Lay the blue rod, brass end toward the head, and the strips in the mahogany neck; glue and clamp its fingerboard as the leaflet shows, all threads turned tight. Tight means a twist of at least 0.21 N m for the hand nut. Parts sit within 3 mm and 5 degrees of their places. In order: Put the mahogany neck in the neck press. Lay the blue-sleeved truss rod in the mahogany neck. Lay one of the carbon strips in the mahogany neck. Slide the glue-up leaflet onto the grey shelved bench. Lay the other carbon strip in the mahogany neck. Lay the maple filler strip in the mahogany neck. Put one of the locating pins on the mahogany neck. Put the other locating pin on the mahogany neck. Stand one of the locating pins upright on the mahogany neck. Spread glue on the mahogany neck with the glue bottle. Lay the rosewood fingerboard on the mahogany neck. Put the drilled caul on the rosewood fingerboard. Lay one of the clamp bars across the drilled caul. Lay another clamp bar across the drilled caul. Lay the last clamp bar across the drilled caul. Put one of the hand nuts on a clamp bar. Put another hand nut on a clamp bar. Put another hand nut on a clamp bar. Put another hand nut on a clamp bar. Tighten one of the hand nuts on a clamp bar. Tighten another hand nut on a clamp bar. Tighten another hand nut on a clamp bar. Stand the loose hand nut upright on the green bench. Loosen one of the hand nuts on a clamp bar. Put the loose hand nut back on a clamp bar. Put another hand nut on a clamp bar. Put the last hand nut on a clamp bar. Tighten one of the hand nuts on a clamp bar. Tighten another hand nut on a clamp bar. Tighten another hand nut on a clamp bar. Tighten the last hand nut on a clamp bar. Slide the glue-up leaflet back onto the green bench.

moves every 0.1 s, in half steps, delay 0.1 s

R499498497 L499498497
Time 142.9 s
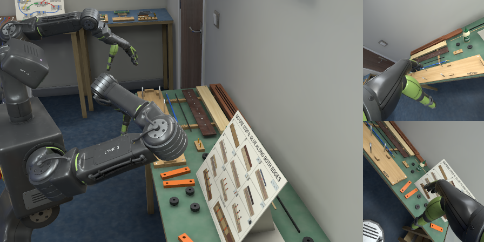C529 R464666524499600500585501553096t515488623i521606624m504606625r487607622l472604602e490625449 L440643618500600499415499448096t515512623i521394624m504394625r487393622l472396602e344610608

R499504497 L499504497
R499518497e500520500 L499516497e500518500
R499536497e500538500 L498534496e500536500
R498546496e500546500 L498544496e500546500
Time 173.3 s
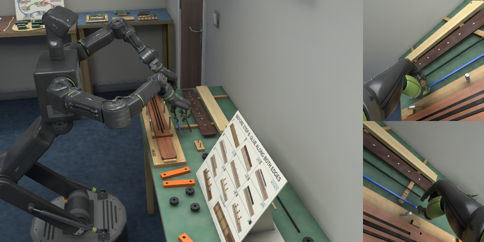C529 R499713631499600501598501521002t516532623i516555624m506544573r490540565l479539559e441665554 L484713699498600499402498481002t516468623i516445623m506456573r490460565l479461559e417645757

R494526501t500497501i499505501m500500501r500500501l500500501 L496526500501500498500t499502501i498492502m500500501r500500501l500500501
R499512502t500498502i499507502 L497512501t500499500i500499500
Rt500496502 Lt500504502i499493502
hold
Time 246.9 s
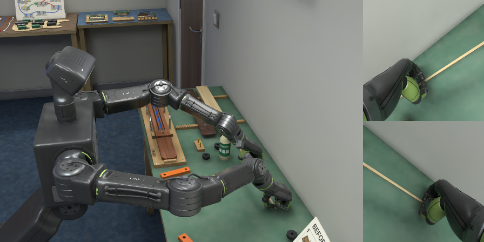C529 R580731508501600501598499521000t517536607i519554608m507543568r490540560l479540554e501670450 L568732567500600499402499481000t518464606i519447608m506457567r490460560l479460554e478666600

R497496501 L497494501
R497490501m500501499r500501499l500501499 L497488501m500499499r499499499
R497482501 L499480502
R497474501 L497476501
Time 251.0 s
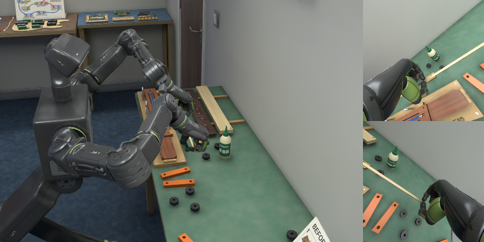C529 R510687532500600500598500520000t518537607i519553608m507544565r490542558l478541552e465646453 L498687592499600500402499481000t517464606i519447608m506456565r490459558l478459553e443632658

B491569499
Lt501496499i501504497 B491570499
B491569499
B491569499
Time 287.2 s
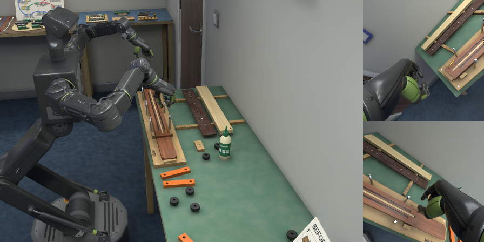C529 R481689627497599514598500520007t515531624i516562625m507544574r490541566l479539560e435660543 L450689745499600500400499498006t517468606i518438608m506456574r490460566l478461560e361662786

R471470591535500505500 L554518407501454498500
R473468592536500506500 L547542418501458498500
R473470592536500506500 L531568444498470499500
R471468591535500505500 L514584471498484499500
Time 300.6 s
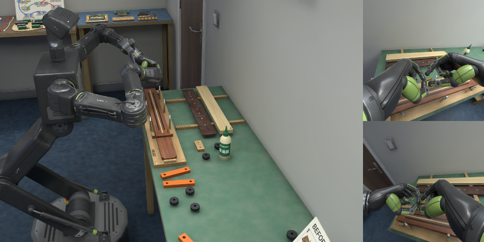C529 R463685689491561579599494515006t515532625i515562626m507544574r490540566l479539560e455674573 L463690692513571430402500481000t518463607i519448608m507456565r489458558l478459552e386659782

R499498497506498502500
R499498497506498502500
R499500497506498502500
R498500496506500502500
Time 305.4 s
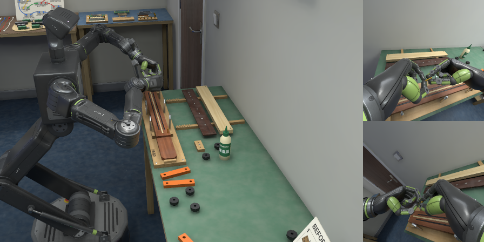C529 R464687688481533593598498521000t515539625i516554626m507544570r490540562l479540556e448691564 L463690692513571430402500481000t518463607i519448608m507456565r489458558l478459552e386659782

Rm500500497r500500497l500500498
hold
Rm500500497r500501498l500500498
hold
hold
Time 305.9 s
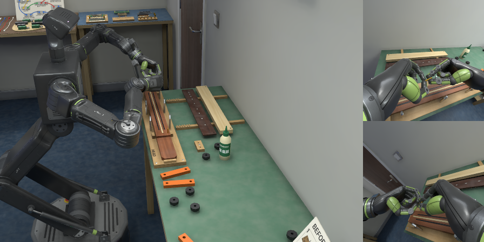C529 R464687688481533593598498521000t515539625i516554626m507544565r491540558l479540553e448691564 L463690692513571430402500481000t518463607i519448608m507456565r489458558l478459552e386659782

Rm500501498r499501499l500501499
hold
hold
Rr500501499l500501499
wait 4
Lt500498499i500502499
Lt501500500i500501500
Lt500502500i500498500
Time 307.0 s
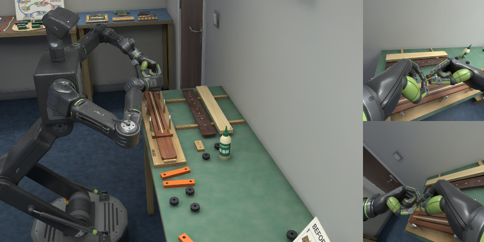C529 R464687688481533593598498521000t515539625i516554626m507545563r490542556l478542551e448691564 L463690692513571430402500481000t518463607i519448608m507456565r489458558l478459552e386659782

Lt500505501i500495500
Lt499507500i499490500m500500502r500500502l500500502
Lt500504500m500501505r500500503l501502503
Lt499500500m500500506r500502506l500501502
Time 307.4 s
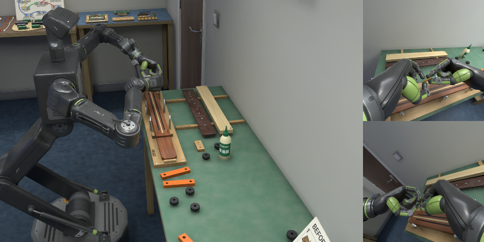C529 R464687688481533593598498521000t515539625i516554626m507545563r490542556l478542551e448691564 L463690692513571430402500481005t518469607i519441608m507456566r490458559l478459553e386659782

Rt502509498i501491497r500501500 Lt499499500m500500506l501502503
Rt502506498i501494498m500500502r500501501l500499501 Ll501502503
Rm500499503r500500502l501499502 Lm500500503r500500502
Ri501494498m500499504r500499503l501499503 L498494503r500500502l500500502
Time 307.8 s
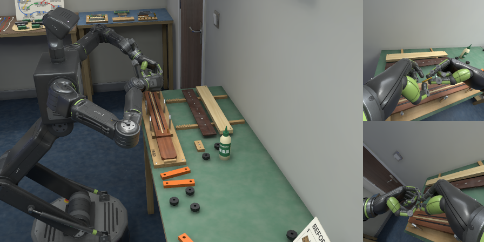C529 R464687688481533593598498521000t515539625i516554626m507545564r490543557l478542551e448691564 L463690692513571430402500481006t517468607i518438608m507456573r490460564l479462557e386659782

L496486510
L494476520
L492468528l500499501
L492468528
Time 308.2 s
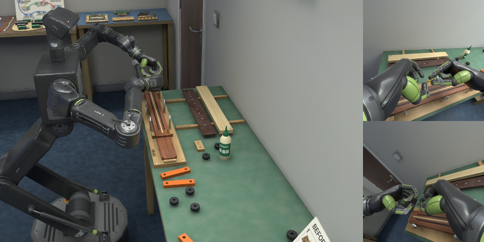C529 R464687688481533593598498521000t515539624i516554626m507544567r490542559l479541554e448691564 L463687695513571430402500481006t517468607i518438608m507456574r490460566l478461558e383659782

L493472522
L496482514l501500501
hold
hold
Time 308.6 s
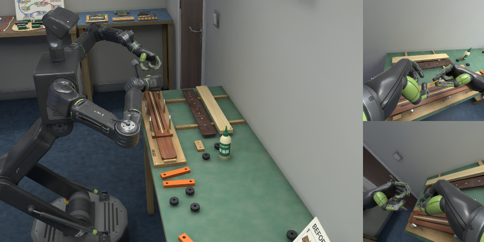C529 R464687688481533593598498521000t515539624i516554626m507544567r490542559l479541554e448691564 L462682700513571430402500481006t517468607i518438608m507456574r490460566l479461559e378659784

hold
hold
L497486501
L496474507506502499500
R498498503498500499500e505486503 L484476533523506501500e483484501
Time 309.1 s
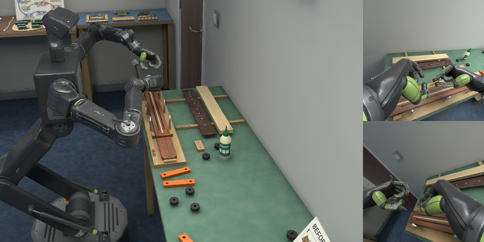C529 R464687688481533593598498521000t515539624i516554626m507544567r490542559l479541554e448691564 L462681700513571431402500481006t517468607i518438608m507456574r490460566l479461560e378659784

R498498511492500497500t500506499m500500501r500500501l500499501e511478512 L473484561541512502500e470482502
R496498521483500497500 L463490588556518502500e466492505
R496500533474500496500 L457494603566524504500
R496498545465500492500 L454494610563524505500
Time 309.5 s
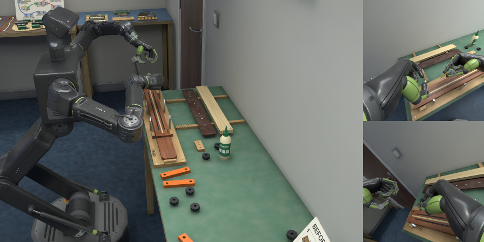C529 R463687692481541589598498521000t515538625i516554626m507544568r490542560l478540555e451687567 L455679716506590456400503492006t517468607i518438608m507456574r490460566l479461560e373656784

R496500554459502490500 L453494612557526503500
R496500559454502490500 L452496614547526501500
R493502560453502489500 L451498616535528501500
R493500560453502489500 L452498617522528499500
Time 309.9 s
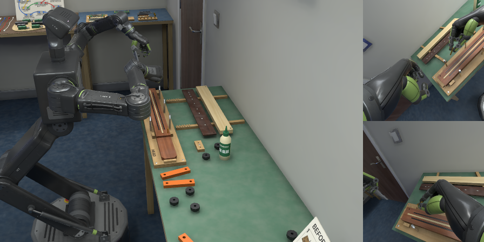C529 R463689703486568572598497521000t515539625i516554626m507544568r490542560l478540555e458672585 L445679742500600492401501512006t517468607i518438608m507456574r490460566l479461560e363660786

R493500560454502490500 L452500617512530500500
R496502559454502490500 L453506615504530500500
R496504559454502490500 L457516605502528501500
R495502561454502490500 L470540571502520501500
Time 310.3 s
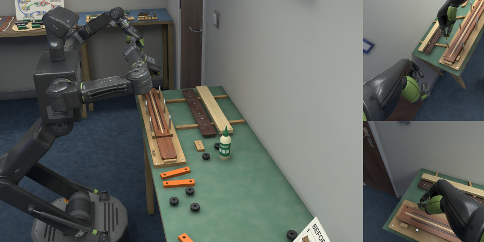C529 R462691716493589545598497521000t515539625i516554626m507544568r490542560l478540555e457657609 L435680768500600499406500533006t517468607i518438608m507456574r490460566l479461560e350668786

R493506560454502490500t501507497i501492497m500500499r500500499l500500499 L483562534503510499500e469528492
R495524553459502490500t501508497i501491497l500501499 L494556510e477524492
R496546545466502490500t501509497m500500498r500500498 L497534501e488514497
R498558525481502493500i502490497l500501499 L500512496500500500500
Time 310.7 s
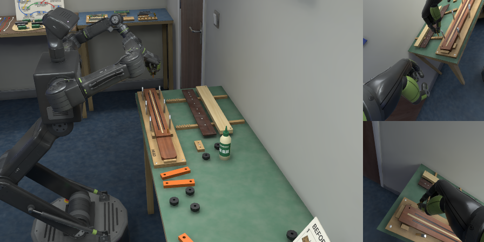C529 R461696727500599514598497521000t515539625i516554626m507544567r490542560l478540554e448650635 L432691775500600500408501540006t517468607i518438608m507456574r490460566l479461560e343673785

R498566506t502510497i502489496m500501498r499501498l500501498e496544526
R499552497t502509498i502491497m500501498e507550507
R499536497t501506499i501494498m500500499
R499524497m500500501r500500501l501499501
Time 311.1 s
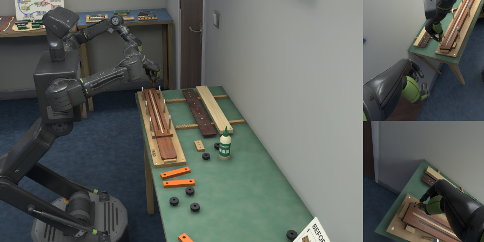C529 R461708729502600508598496520000t515539625i517554626m507545564r490542557l478542552e445658642 L432692775500600499408500540006t517468607i518438608m507456574r490460566l479461560e343673784

R497518498500500500500t501506498m500499502r500499502l501499502
R497508498m500500503
hold
R499498497
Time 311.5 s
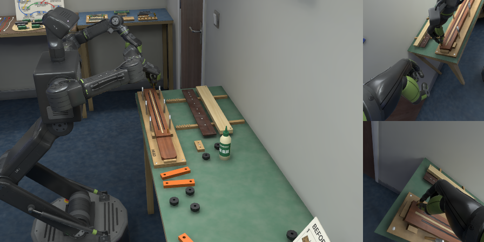C529 R461712729502600508598496520000t515538625i517554626m507544567r490542559l478541554e446660642 L432693775500600499408500540006t517468607i518438608m507456574r490460566l479461560e343673784

hold
hold
R498500496
R499504494
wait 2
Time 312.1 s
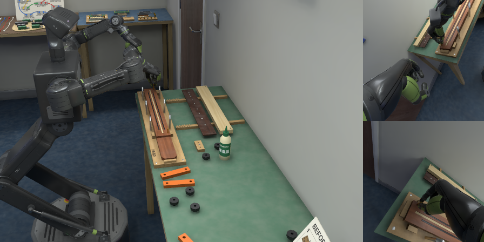C529 R461713729502600508598496520000t515538625i517554626m507544568r490542559l478541554e446661642 L432692775500600499408500540006t517468607i518438608m507456574r490460566l479461560e343673784

hold
R497498498
R495498497
hold
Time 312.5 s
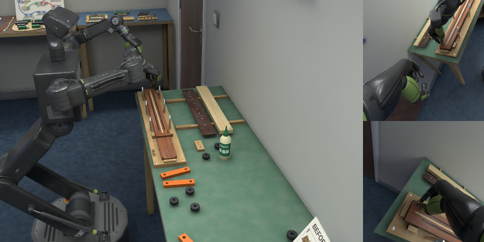C529 R461713729502600508598496520000t515538625i517554626m507544568r490542559l478541554e446661642 L432692775500600499408500540006t517468607i518438608m507456574r490460566l479461560e343673784

hold
hold
hold
hold
R499498497
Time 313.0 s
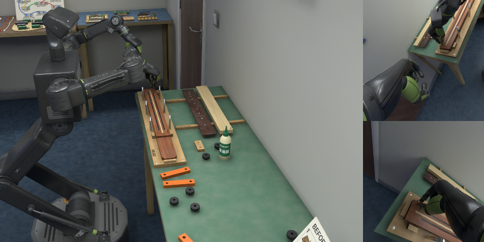C529 R461713729502600508598496520000t515538625i517554626m507544568r490542559l478541554e446661642 L432692775500600499408500540006t517468607i518438608m507456574r490460566l479461560e343673784

R499500497
hold
hold
R499500497e500510500
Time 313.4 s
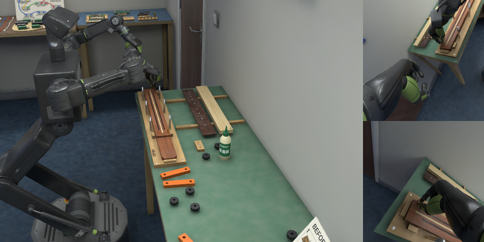C529 R461713729502600508598496520000t515538625i517554626m507544568r490542559l478541554e446661642 L432692775500600499408500540006t517468607i518438608m507456574r490460566l479461560e343673784

Re500516504
R499500497
Re499514502
hold
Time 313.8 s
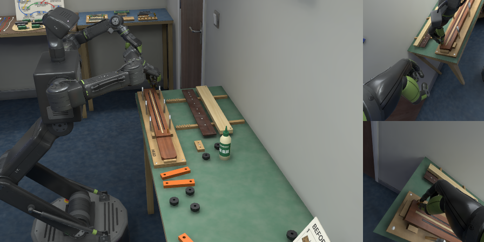C529 R461714729502600508598496520000t515538625i517554626m507544568r490542559l478541554e446663642 L432693775500600499408500540006t517468607i518438608m507456574r490460566l479461560e343673784

R498500496
hold
hold
hold
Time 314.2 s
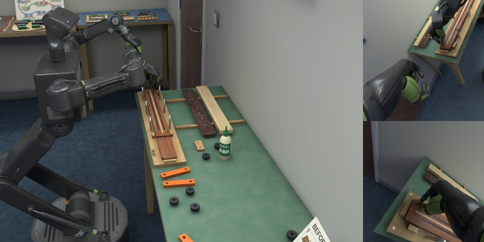C529 R461714729502600508598496520000t515538625i517554626m507544568r490542559l478541554e447664642 L432692775500600499408500540006t517468607i518438608m507456574r490460566l479461560e343674784

R498500499
R498502499
R498502499
R499502497
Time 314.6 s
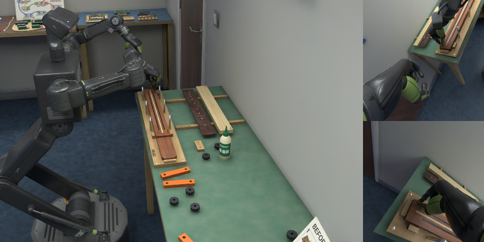C529 R461714729502600508598496520000t515538625i517554626m507544568r490542559l478541554e446664642 L432692775500600499408500540006t517468607i518438608m507456574r490460566l479461560e343674784

hold
hold
hold
Rt501503499i500497499
Rt499500500i500499500
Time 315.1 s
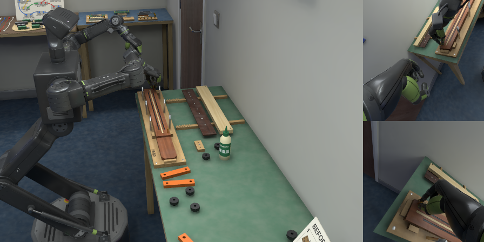C529 R461715729502600508598496520000t515538625i517554626m507544568r490542559l478541554e447665642 L432692775500600499408500540006t517468607i518438608m507456574r490460566l479461560e343674784

Rt500498500i500502500
Rt500496500i500504500
Rt500492499i499509499m500500502r500500502l500500501
R498498499t500494499i499507499m500499504r500498503l500498503
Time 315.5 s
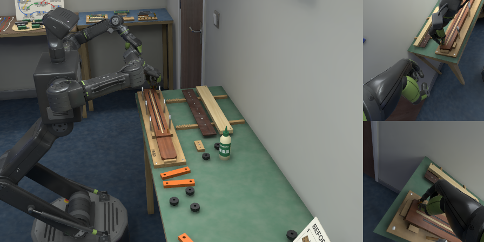C529 R461715729502600508598496520000t515536625i517556626m507544568r490542559l478541554e447665642 L432692775500600499408500540006t517468607i518438608m507456574r490460566l479461560e343674784

Rt500497500r500499505l500499504
Ri499501500m500499503r500499503l501499504
Rt500501500m500500502r500500502l501500502
Ri500499500m499500502r500500502l501500501
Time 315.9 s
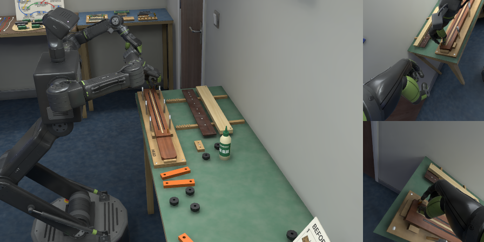C529 R461715729502600508598496520007t515531625i515563625m507543572r490540564l479539558e446665642 L432692775500600499408500540006t517468607i518438608m507456574r490460566l479461560e343674784

Ri500499500l500500501
hold
Rm500500501
R498490496
R498476496
R499464497
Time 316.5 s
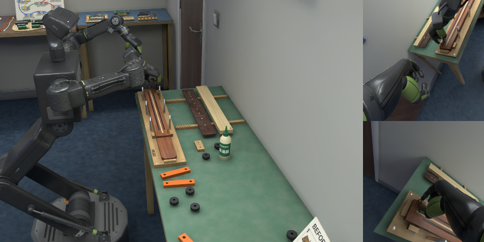C529 R461714729502600508598496520006t515532624i515562625m506543574r490540566l478539560e446665642 L432693775500600499408500540006t517468607i518438608m507456574r490460566l479461560e343674784

R498462499
R498470499
hold
hold
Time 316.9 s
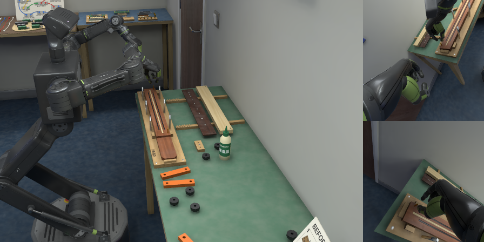C529 R461707729502600508598496520006t515532624i515562625m506543574r490540566l478539560e446661642 L432692775500600499408500540006t517468607i518438608m507456574r490460566l479461560e343674784

hold
Rt500499501i500502501m500500501
Rt500490502i500513502m500501511r500500503l501500501
Rt500475502i501524502m499510531r499502527l502497513
Rt500465499i504535499m497538546r497528551l499509538
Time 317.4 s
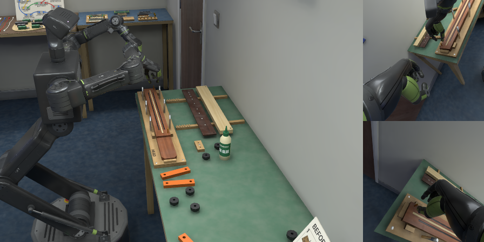C529 R461707729502600508598496520016t515526626i515570627m506543582r490540568l479539561e446661642 L432692775500600499408500540006t517468607i518438608m507456574r490460566l479461560e343674784

Rt501469498i503526498m497559537r497556549l495542546
Rt500479496i504519496m499551517r499556527l491566526
Rr500535505l492552504
Rm501509499r501518498l499522495
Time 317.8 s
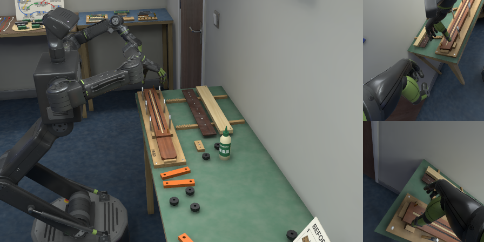C529 R461707729502600508598496520096t515491623i520602625m503601626r487594624l472589608e446661642 L432692775500600499408500540006t517468607i518438608m507456574r490460566l479461560e343674784

Ri501503499r500510498l501506497
hold
R503496495
R516496493506502499500
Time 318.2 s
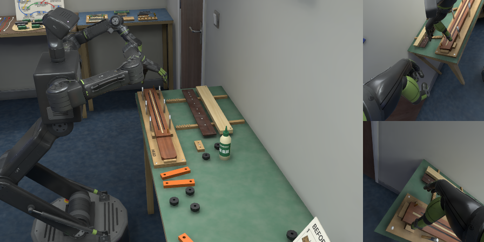C529 R461707729502600508598496520096t515488623i521604625m504606625r488607621l472602603e446661642 L432692775500600499408500540006t517468607i518438608m507456574r490460566l479461560e343674784

R535494489511506498500
R556492483514508497500
R574488476517510496500e518494468
R591486468522514495500e521488456
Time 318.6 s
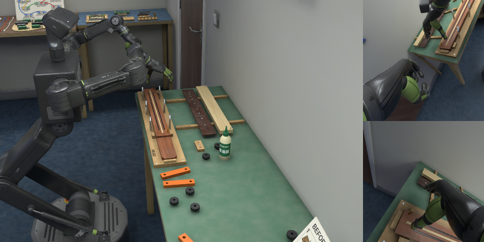C529 R471706727504599516599493516096t515488623i521604625m504606625r488607621l472602603e448661638 L432692775500600499408500540006t517468607i518438608m507456574r490460566l479461560e343674784

R605480457528516494500e524488444
R615476445530518493500e524492435
R625472430533518493500e524490425
R633468413534518491500e521492414
